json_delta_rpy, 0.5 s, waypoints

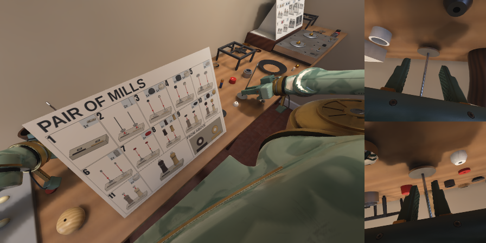R 324 -560 47, 77 1 -64, 0 100 1, 22. L 545 101 58, 67 -38 -64, 50 87 0, 50. Base. Head -39 53. Camera 148 -47 426, 47 -38 -80, -63 -78 0

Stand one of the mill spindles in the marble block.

{"right": {"position": {"x": 6.4, "y": 0.2, "z": -4.2}, "rotation": {"roll": -0.1, "pitch": 0.0, "yaw": 0.0}}, "left": {"position": {"x": -0.1, "y": 0.0, "z": 0.0}}, "base": {"forward": 0.0, "left": -0.1, "turn_left": 0.0}}
